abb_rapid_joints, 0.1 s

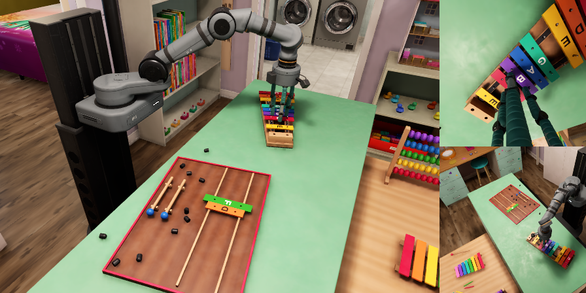R joints -44 20 49 59 -25 85 159, 601 307 55, 0 0 -100, -37 93 0, 47. Torso joints 700. Base. Camera 877 -764 665, -36 73 -58, 89 46 2
MoveAbsJ [-44.3,19.5,48.9,59.2,-24.8,85.4,158.5], vmax, fine, tool0;
g_MoveTo 46.7;
Set_torso [699.9];
Set_base [0.0,0.0,0.0];

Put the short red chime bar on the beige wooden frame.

MoveAbsJ [-43.8,19.0,48.3,58.5,-25.3,86.9,158.0], vmax, fine, tool0;
Set_base [0.0,0.1,0.0];
